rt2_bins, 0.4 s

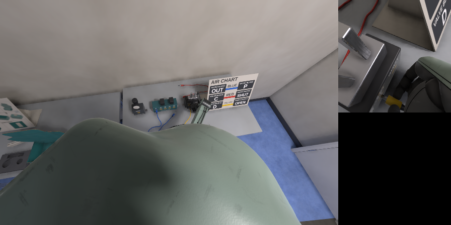R 587 162 886, -21 67 -71, 59 -49 -64, 3, tips 22 40 128, 24 70 131, 8 54 76, -14 52 67. Base. Camera 80 34 1801, 36 25 -90, 57 -82 0

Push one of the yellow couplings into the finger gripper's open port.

0 122 123 128 124 134 115 240 128 126 128 127 130 128 128 128 128 128 128 128 128 128 128
